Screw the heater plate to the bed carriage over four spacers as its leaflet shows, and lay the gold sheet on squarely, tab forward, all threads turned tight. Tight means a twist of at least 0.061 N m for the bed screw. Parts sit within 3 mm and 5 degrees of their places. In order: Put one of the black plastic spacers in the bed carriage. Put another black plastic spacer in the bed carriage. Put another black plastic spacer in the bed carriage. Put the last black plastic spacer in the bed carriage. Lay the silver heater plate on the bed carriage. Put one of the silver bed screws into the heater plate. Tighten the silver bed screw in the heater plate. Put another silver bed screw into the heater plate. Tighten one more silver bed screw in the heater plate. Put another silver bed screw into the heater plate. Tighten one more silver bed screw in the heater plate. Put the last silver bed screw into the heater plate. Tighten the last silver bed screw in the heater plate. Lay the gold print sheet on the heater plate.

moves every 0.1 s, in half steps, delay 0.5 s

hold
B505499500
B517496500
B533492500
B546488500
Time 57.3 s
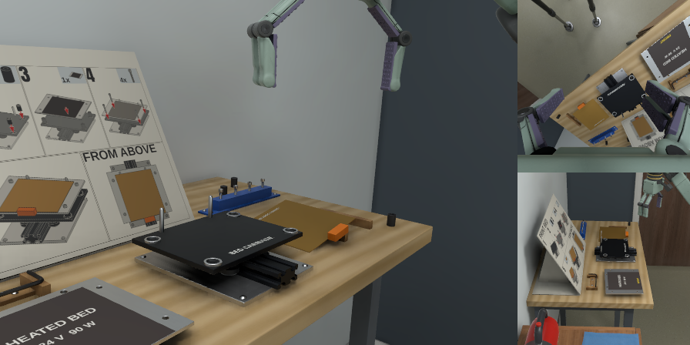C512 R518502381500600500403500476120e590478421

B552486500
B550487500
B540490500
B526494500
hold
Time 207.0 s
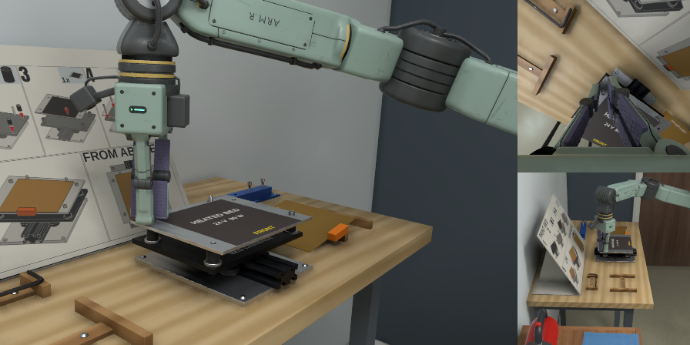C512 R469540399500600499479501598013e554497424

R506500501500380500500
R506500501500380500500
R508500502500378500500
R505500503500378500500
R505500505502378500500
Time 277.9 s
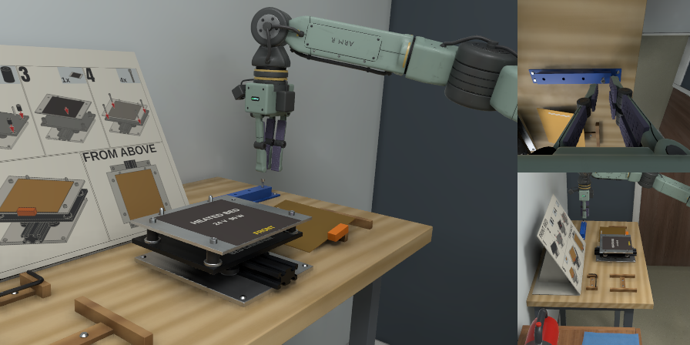C512 R505544491500600500562500578016e589499460

R500500498500500500493
hold
R500500500
hold
R500500500500500500497
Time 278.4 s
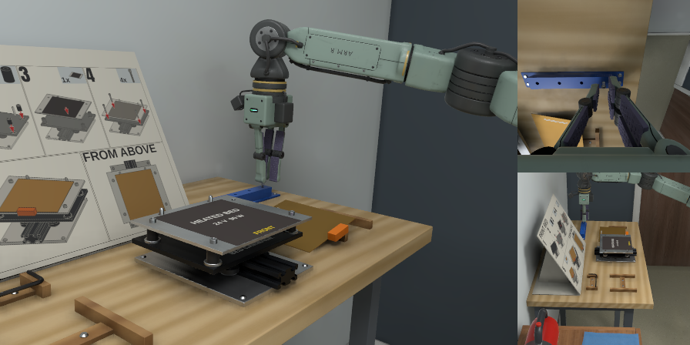C512 R505548491500600500562500578015e589500461

hold
hold
R500480500
R500458500500498500500
R497442493500492500500
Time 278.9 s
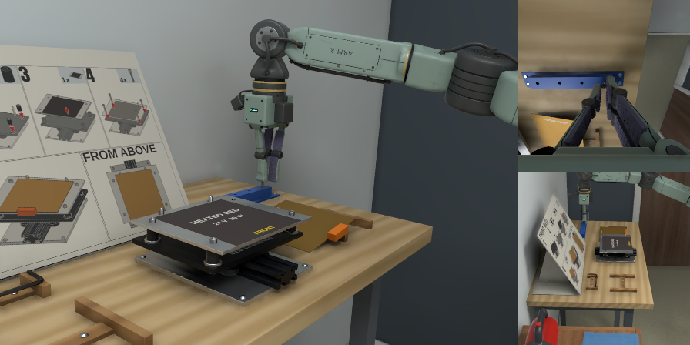C512 R505548491500600500562500578007e589500461

R497442487500480500500
R493458468500452500500
R490476451500424500500
R486486440500410500500
R486486440500410498500
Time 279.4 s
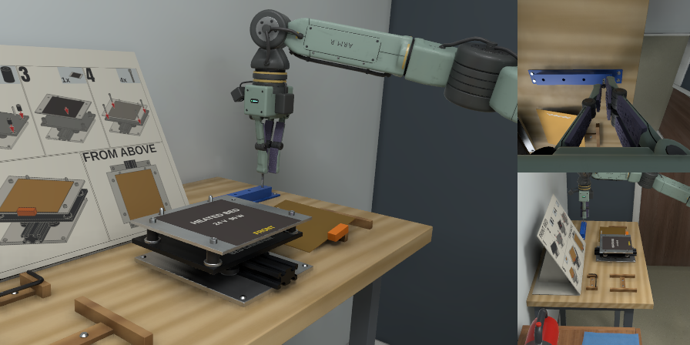C512 R505540491500600500561500580007e588497459

R487486438500408498500
R486488440498408500500
R486490442498408500500
R484490439498408500500
R486492440500410500500
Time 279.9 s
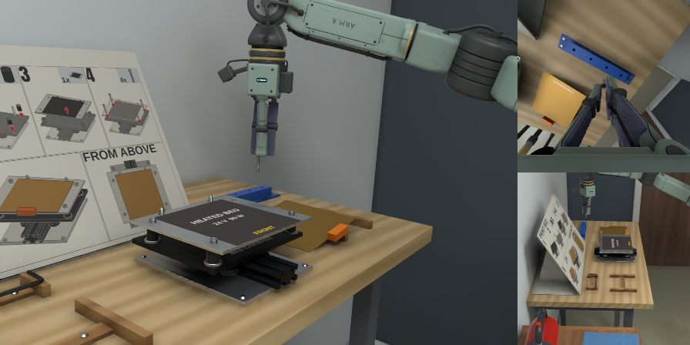C512 R502533478500600501499499600007e588493458

R487492438500408500500
R487494438500408498500
R486496440500408498500
R486496440498406500500
R486498440498408500500
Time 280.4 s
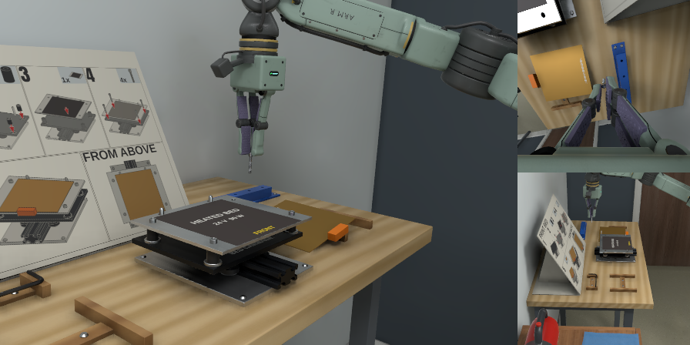C512 R498530462500600500425500566007e586493457

R486498440500408500500
R486500440500408500500
R486500442498412498500
R487500446500420498500
R490508459500440500500
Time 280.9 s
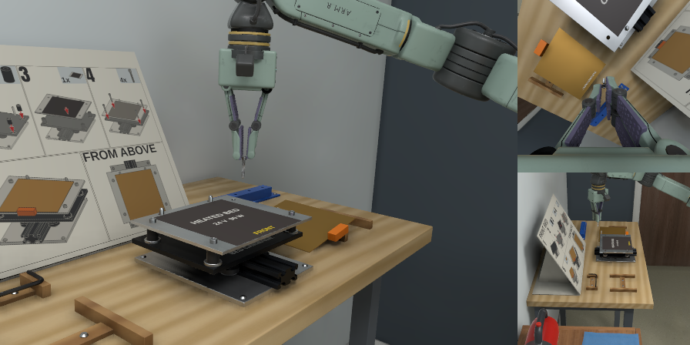C512 R495529446500600500401500487007e581494454

R497516477500464500500
R498514491498484500500
hold
R500500500500500500500
hold
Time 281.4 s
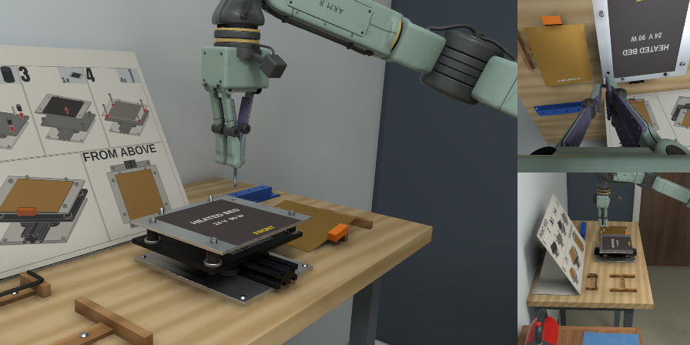C512 R492529431500600500436500423007e576495450

hold
hold
hold
R500502500
R502506500
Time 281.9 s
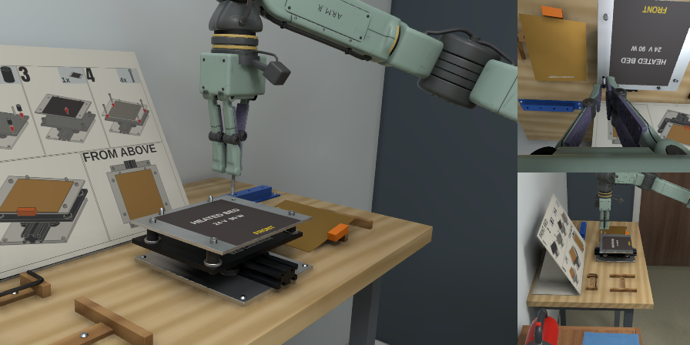C512 R492531430500600500442500419007e575496451

R504510501e507494504
R502510500e508488502
R500508500e506492501
R500508500e505500503
R500510500e503502503
R500510500
R500510500
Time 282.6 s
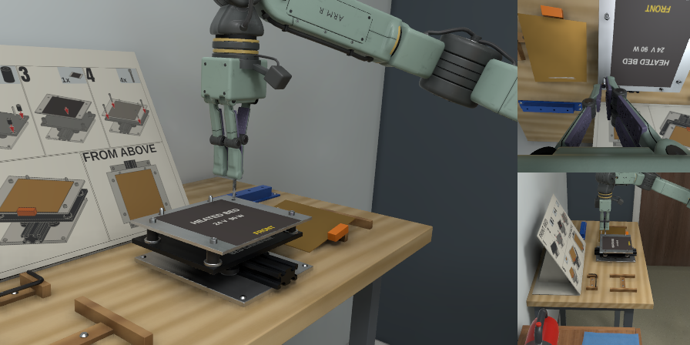C512 R492533430500600500442500419007e577495451

R500512500
R500512500
R500512500
R500512502
R500512502
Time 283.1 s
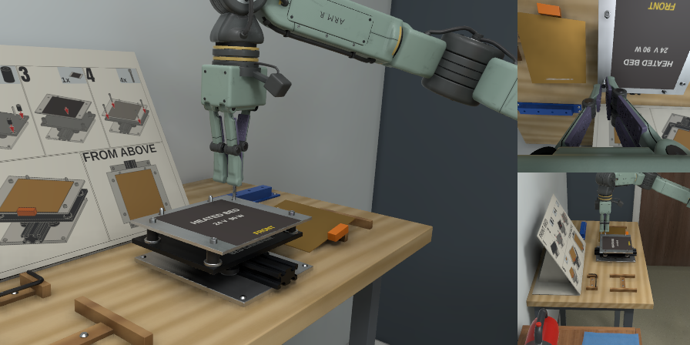C512 R492535430500600500442500419007e577496452

R500510500
R502510500
R502508500
R500500500
hold
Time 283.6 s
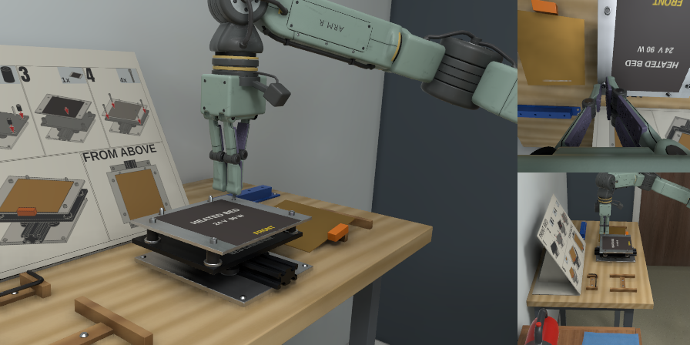C512 R492538431500600500442500419007e577497452

hold
hold
hold
hold
R503500505500548500500
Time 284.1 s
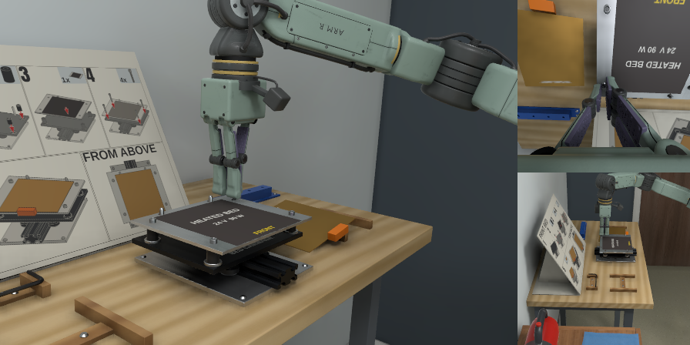C512 R492539430500600500442500419007e577498452

R505502507500598502500
R507502506500622502500
R507502504500622500500
R507502504500622498500
R508502502500624500500
R506502501500622500500
R506502499500624500500
R504502499500624500500
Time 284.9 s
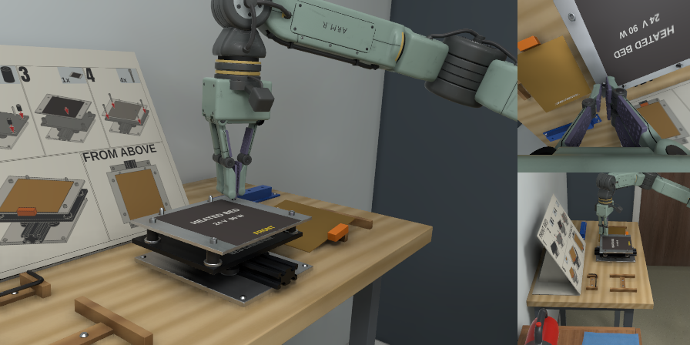C512 R493539431499600500404499473007e580495453

R504502499500622500500
R503502497500622500500e500494498
R500502498500622500500
R498502498500624500500e497500497
R498502498500626500500e494506499
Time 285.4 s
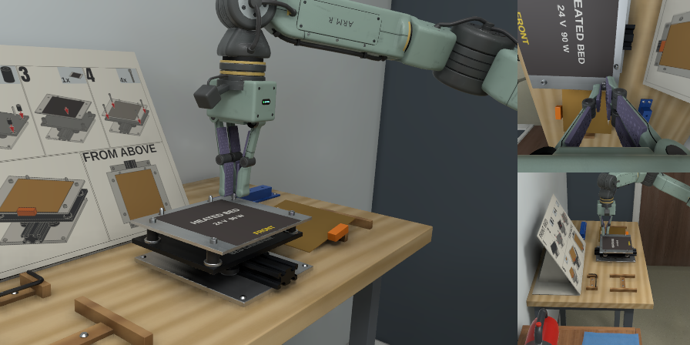C512 R494539430499600500434500575007e582489453

R496502499500622500500
R496502499500616500500e495496495
R498502502500592500500e494508501
R497502503500560500500
R499502504500544500500
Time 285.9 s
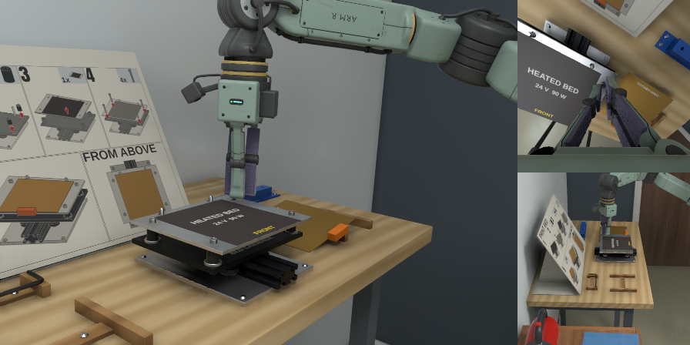C512 R495539429499600500539500592007e582489452

R499502504500542500500
R499502504500542498500
R499502504502546498500
R497502505502574500500e496508501
R497502505500588500506e495514505
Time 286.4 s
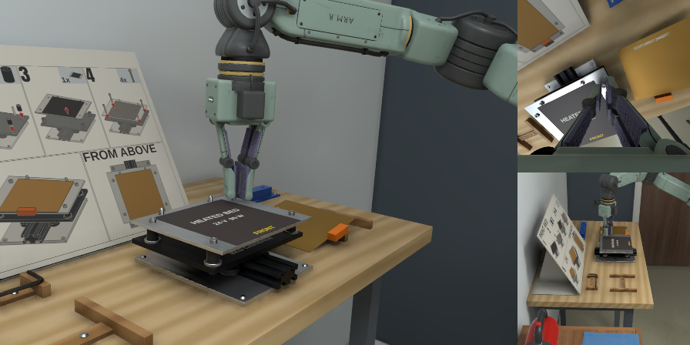C512 R494539428499600500593501536007e581488451

R501502504500522500500
R504502501500434500500
R504500499500388500500
R506500501502378498500
R505500503502376500500
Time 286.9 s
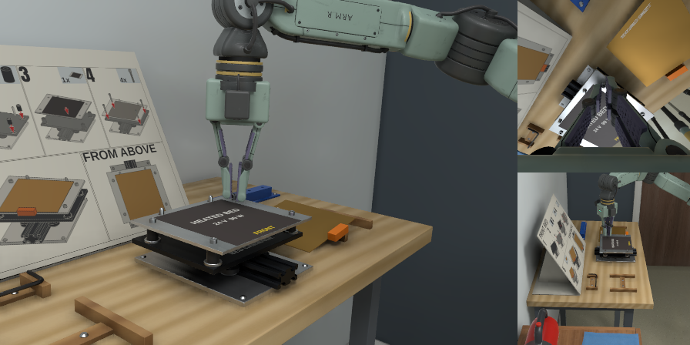C512 R493539428499600500599501485007e580489451

R505500503500376498500
R503500505500378498500
R503500505500376500500
R501500506500380500500
R501500506500378500500
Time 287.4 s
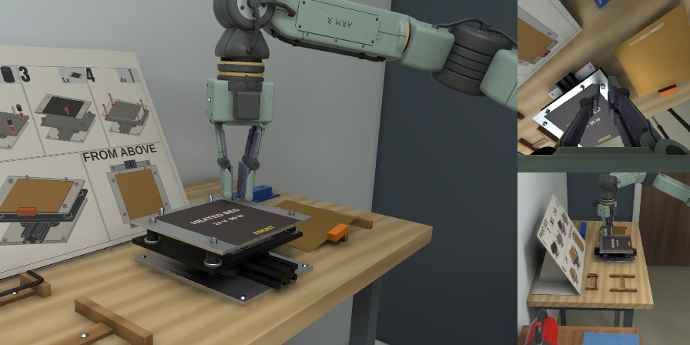C512 R494540428500600500587500550013e580493453

R499500506500376498500
R497500505502378498500
R495500503500376500500
R495500503500378500500e498498498
R495500503500380500500
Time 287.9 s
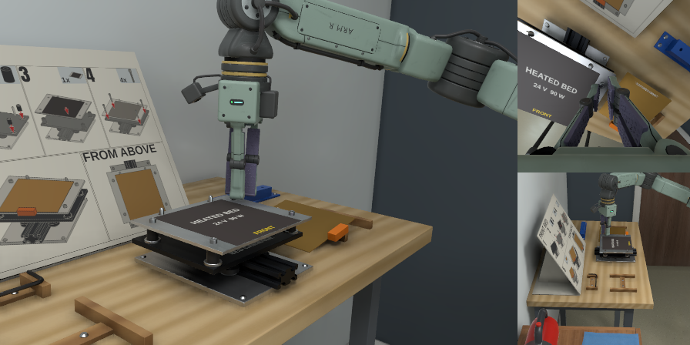C512 R495539430500600500493500600013e580497455

R494500501500378500500
R494502501500378498500
R494502499502376498500e497496495
R495500497500378500500e497482493
R495498497500392500487
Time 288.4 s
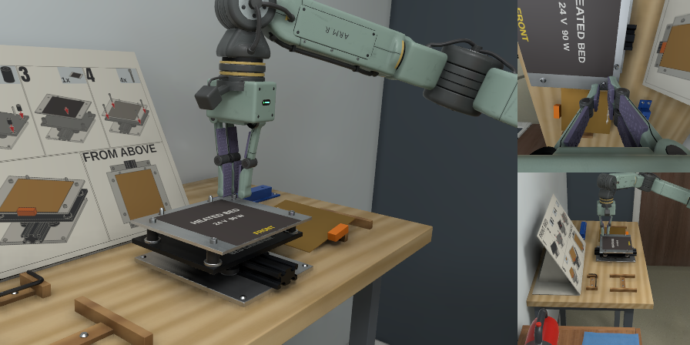C512 R494539431500600500407500537013e579499454

R498500500500478500500
R504500501500568500500
R507500506500614500500
R507500504500622500500
R508500502500622500500
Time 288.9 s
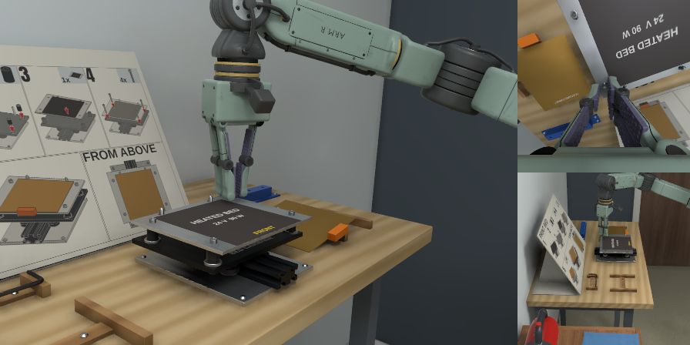C512 R492539431500600500426500433013e578498453

R508500502500622500500
R506500499500624500500
R506500499500624500500
R505500497500622500500
R503500497500624500500
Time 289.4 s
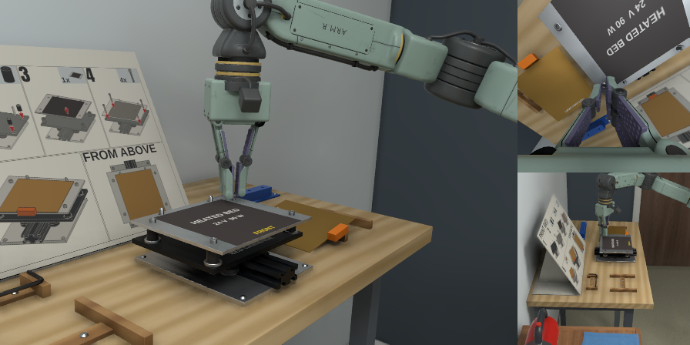C512 R493540431500600500400500495007e580495453

R503500497500622500500
R501500496502622500500e503484495
R498500498502622500500e498498498
R497500497500622500500
R496500499500622500500e496504499
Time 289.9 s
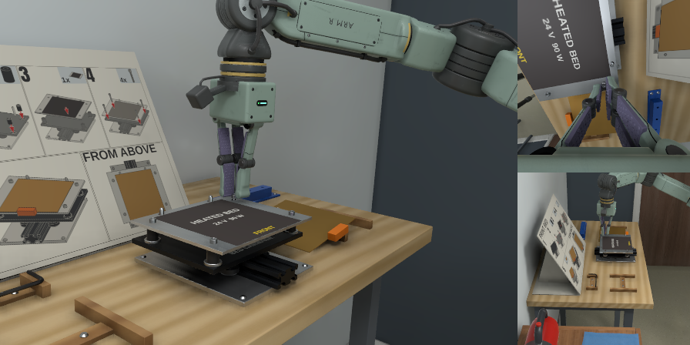C512 R495540430500600500452500588007e582490453

R496500499502616500500e496508501
R496500501502590500500
R497500503500558500500
R499500504500544502500
R499500506502542500500
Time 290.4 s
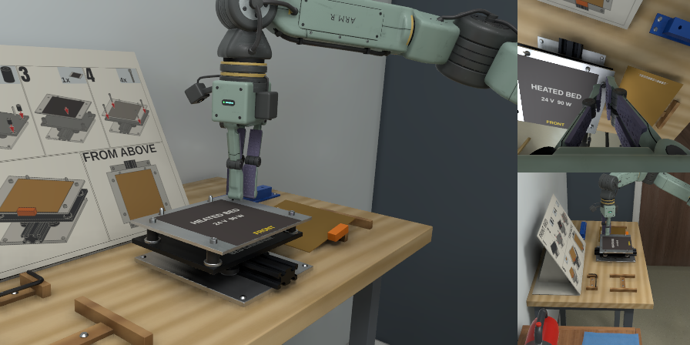C512 R495540428500600500558500581007e581488451

R499500506502540500500e498502500
R499500506502546500500e495514503
R497500505500574500500
R497500505500588500510
R501500506502520500506
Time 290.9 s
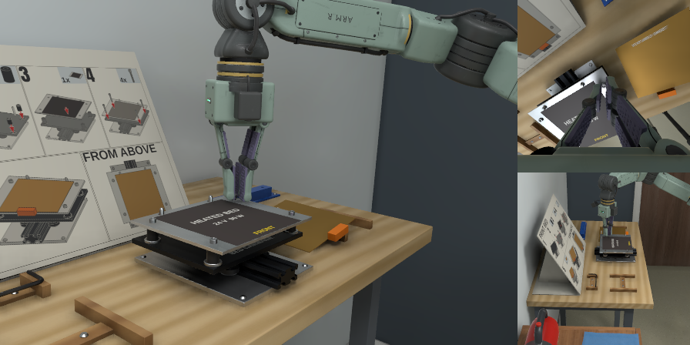C512 R494540428499600499596501528007e581487451

R505500505502434500500
R506500499500386498500
R506500499500376498500
R503500503500376500500
R503500505500376500500
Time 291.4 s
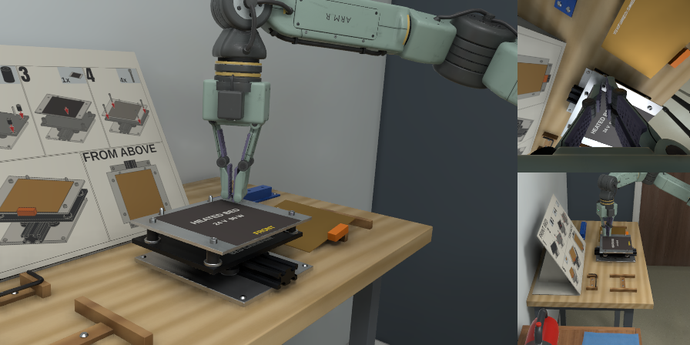C512 R493540428500600500596500473008e581488451

R505502505502376500500
R503500505500380500500
R501500506500380498500
R499500506500376498500
R499500506500378500500
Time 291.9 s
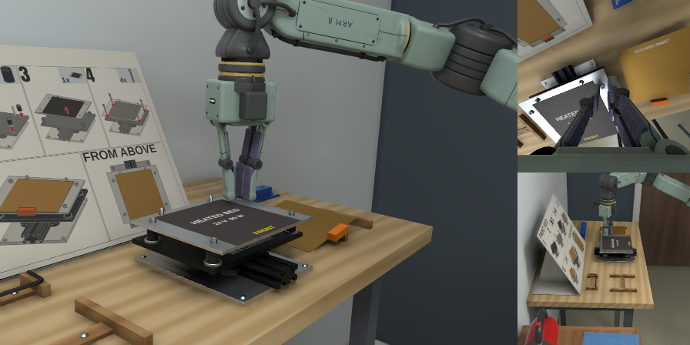C512 R494539429500600500573500569013e580493453

R499500504500380500500
R497500505500380500500
R493500503500376500500
R493500503500376500500e497498497
R496502501502378500500
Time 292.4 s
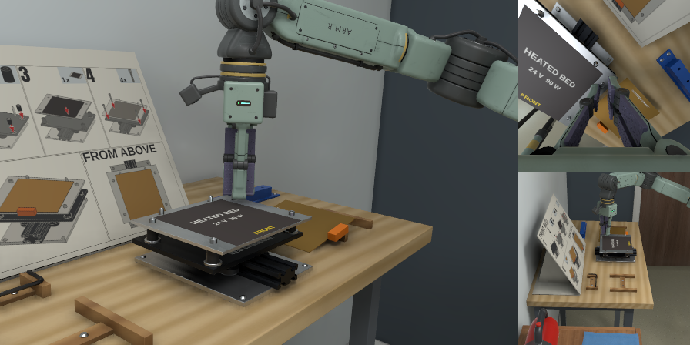C512 R495540430500600500469500595013e580498454

R494500501502376500500
R494500499500376498500
R495500497500376498500e495500495
R495500495500386500500e499484494
R497500497500430500500
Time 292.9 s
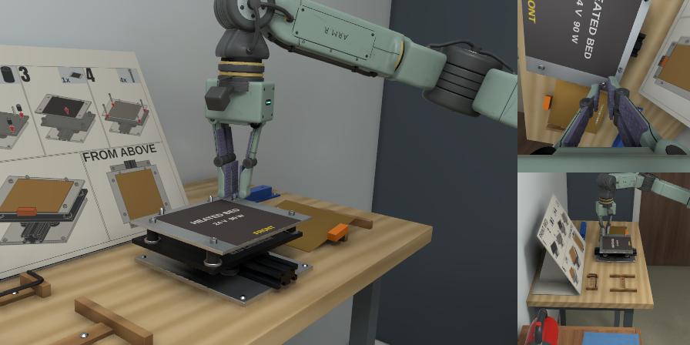C512 R493540431500600500400500504013e579499454

hold
R500500500500496500500
hold
R500500500500508500487
R502500502500550500500
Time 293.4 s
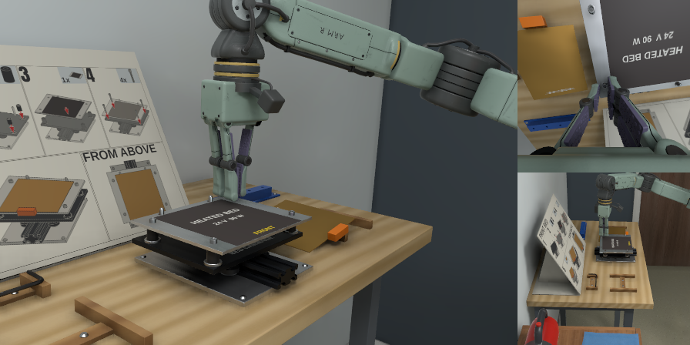C512 R492540431500600500438500421013e577498453

R503500503500594500500
R507500506500620500500
R507500504500622500500
R507500504500624500500
R508500502502620500500
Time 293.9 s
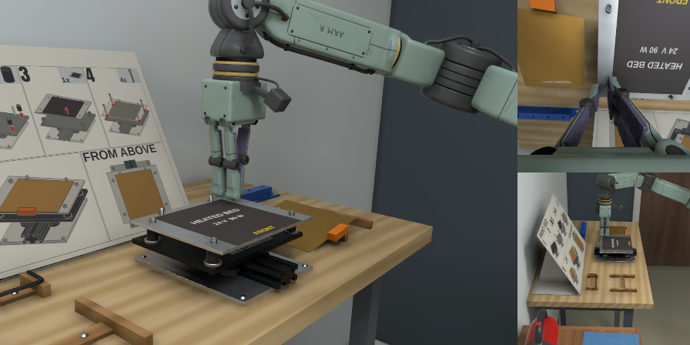C512 R492540431500600500438500422010e578498453

R506500499500622500500
R506500499500622500500
R504500499500622500500
R504500499500620500500
R503500497500622500500
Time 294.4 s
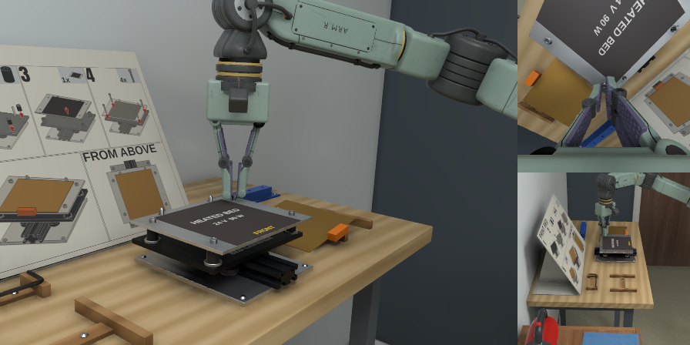C512 R494540431500600500404500529007e580494453

R501500496500626500500e500494498
R498500498500624500500
R498500498500622500500e496502499
R496500499502624500500e494504499
R496500499502624500500
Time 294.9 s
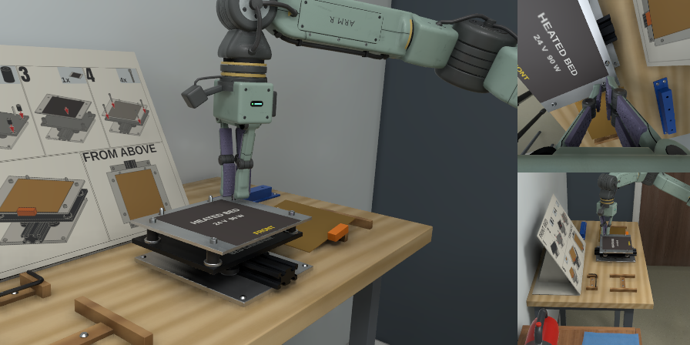C512 R495540430500600500472500596007e582488452

R496500501500622500500e495504497
R495500503500622500500
R495500505500622500500e497492493
R495500505502606500510e494504499
R501500504502522500506e494522509
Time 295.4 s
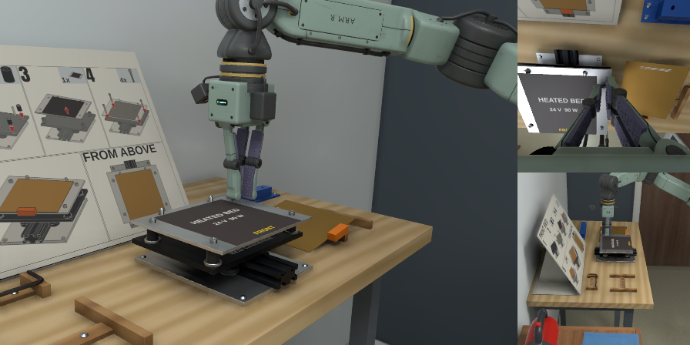C512 R494540428500600500575500566007e581488451

R505500503500434500500
R506500499500386500500
R504500501500380500500
R505500503502378498500
R505500505502376498500
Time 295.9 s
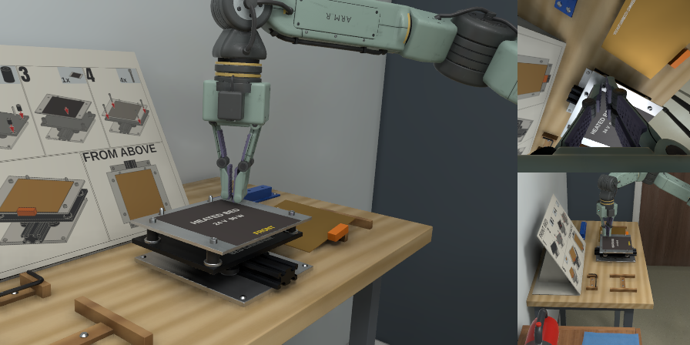C512 R493540428500600500596500473009e580490451

R503500505500378500500
R501500504500380500500
R501500504500378500500
R501500504500376498500
R499500506500376498500
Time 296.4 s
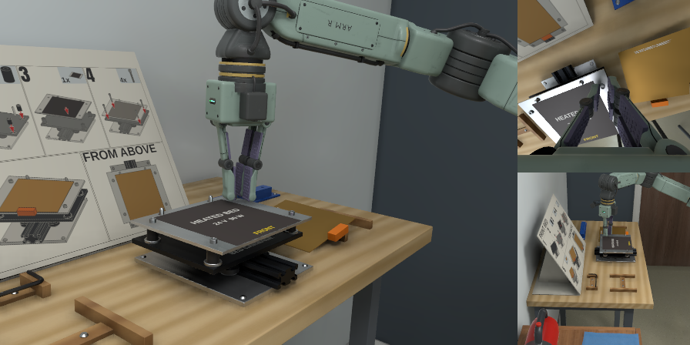C512 R494540429500600501573500569013e580495454

R497502505500376500500
R497502505500378500500e500494498
R497500505502380500500
R493498503502378500500
R494500501500378498500
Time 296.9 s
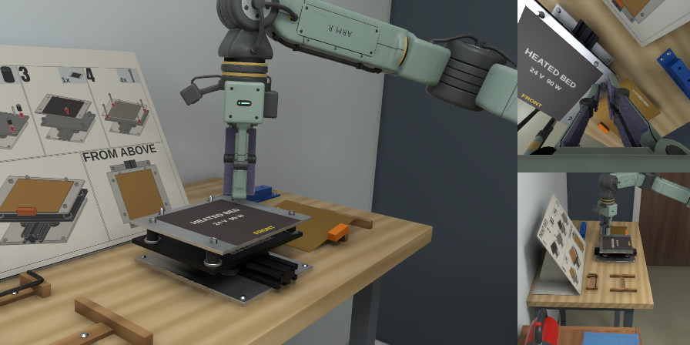C512 R495540430500600500470500596013e579499455

R494500501500378498500e495504497
R494500499500376500500e497490495
R495500497500376500500
R495500497500394500487
R498500500500478500500
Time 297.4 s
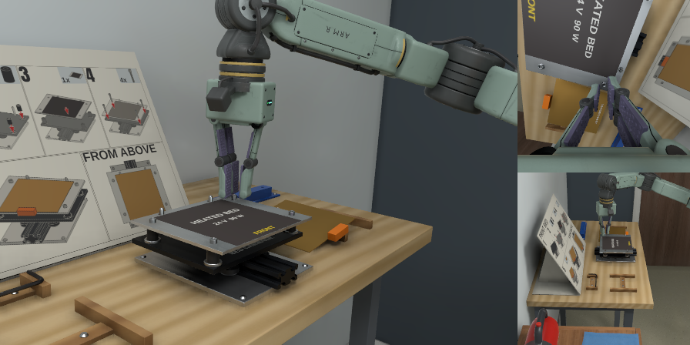C512 R493540431499600500401499516013e578500454

R503500503500568500500
R507500504500614500500
R507500504500624500500
R508500502500626500500
R508500502500622500500
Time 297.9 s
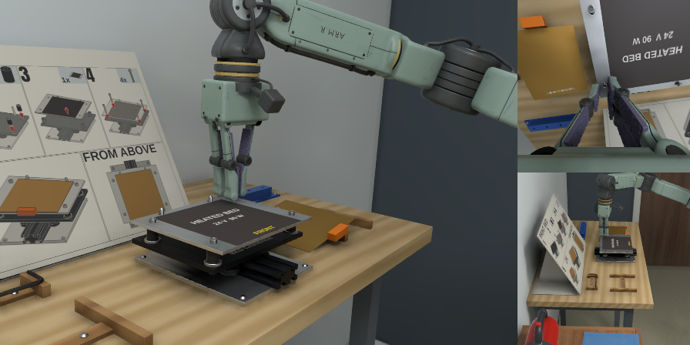C512 R492540431500600500434500425011e577500453

R506500499500622500500
R506500499500622500500
R505500497500620500500
R503500497500624500500
R501500496500624500500
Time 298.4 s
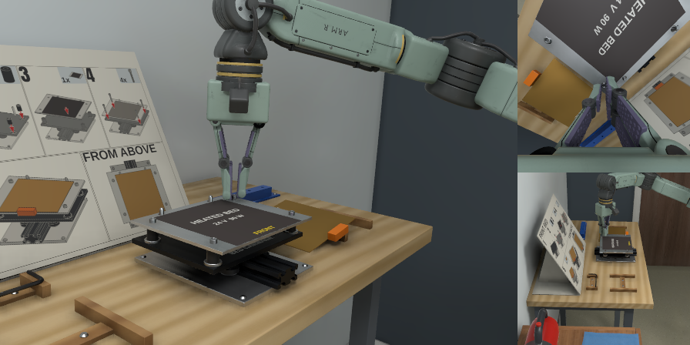C512 R494540431499600500404499529007e580496454

R501500496500624500500
R498500498500624500500e501486494
R498500498500624500500e498498498
R496500499500622500500
R496500499502622500500e494506499
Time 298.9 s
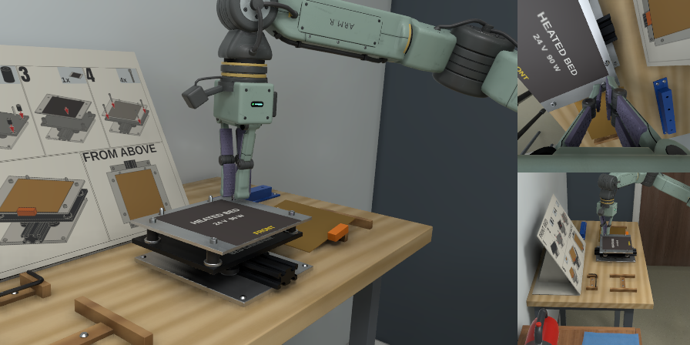C512 R495540430500600500483500599007e582490453

R494500501502626500500
R495500503500618500500
R497500505500590500500e499492496
R497500505502560500500e498508502
R499500506502544500500e499516506
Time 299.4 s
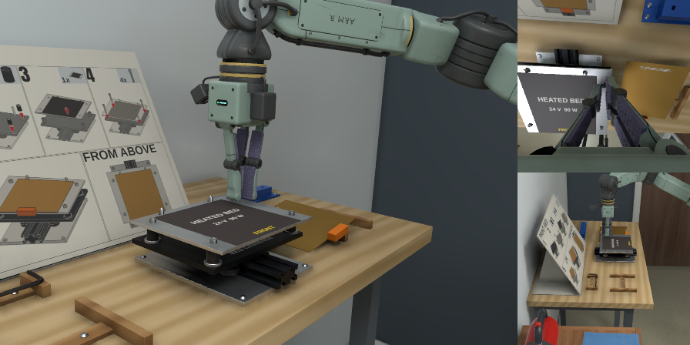C512 R494540428500600499574500567007e581489451

R499500506502542500500
R499500506500542500500
R501500506502530500510
R503500505502474500506
R505500505502414498500
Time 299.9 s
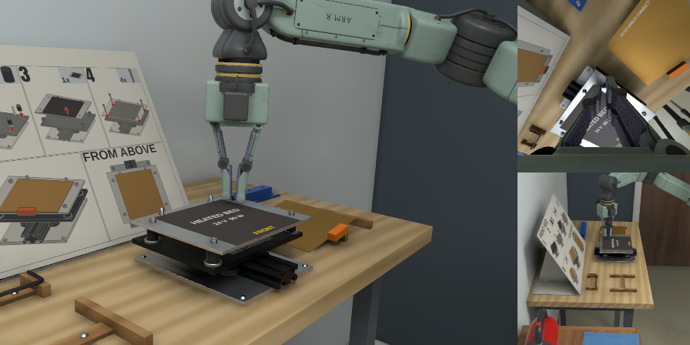C512 R493540428500600500600500492007e580489451

R507500506502386498500
R507500508502378498500
R507500506500376498500
R505500503500376500500
R503500503500376500500
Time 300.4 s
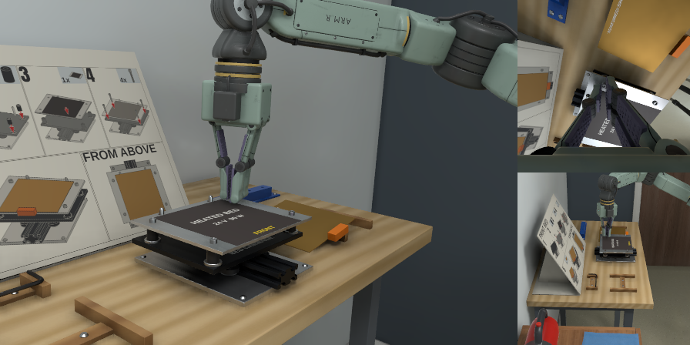C512 R493540428499600500599501486007e580490451

R503500505500378498500
R501500504500376498500
R499500506500378500500
R499500506500376500500
R499500506500378500500
